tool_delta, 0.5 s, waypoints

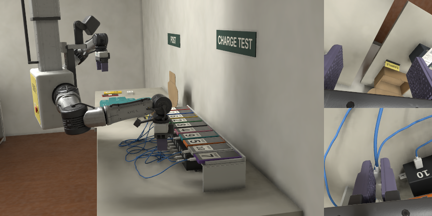R -15 486 1401, 0 100 0, 7 0 100, 12. L -368 265 2226, 0 100 0, -42 0 91, 94. Base. Camera 613, -1 23 97, 100 3 0

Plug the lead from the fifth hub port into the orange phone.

R467519498501499473488 L500500500 B500500500
